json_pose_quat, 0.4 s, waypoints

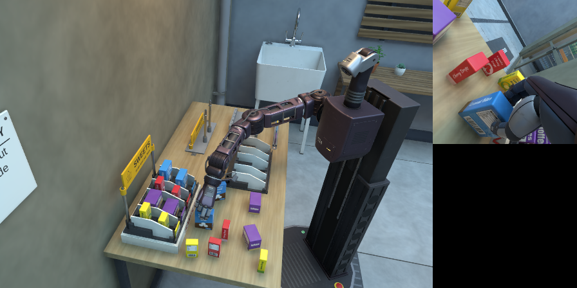R 648 84 76, 22 -11 -97, 45 90 0, 25, tips 13 20 104, 20 57 105, 5 57 105, -8 33 51, -18 33 47. Base. Camera 881 847 965, -27 -77 -58, -95 30 4
{"arm": {"position": [0.648, 0.084, 0.076], "rotation": [0.120, 0.227, 0.966, -0.028], "gripper": 0.025, "thumb": [0.013, 0.020, 0.104], "index": [0.020, 0.057, 0.105], "middle": [0.005, 0.057, 0.105], "ring": [-0.008, 0.033, 0.051], "little": [-0.018, 0.033, 0.047]}, "base": [0.000, 0.000, 0.000]}

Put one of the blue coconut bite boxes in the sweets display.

{"arm": {"position": [0.642, 0.078, 0.127], "rotation": [0.120, 0.204, 0.971, -0.025], "gripper": 0.010, "thumb": [0.014, 0.037, 0.099], "index": [0.019, 0.049, 0.103], "middle": [0.005, 0.048, 0.102], "ring": [-0.008, 0.033, 0.049], "little": [-0.017, 0.033, 0.044]}}
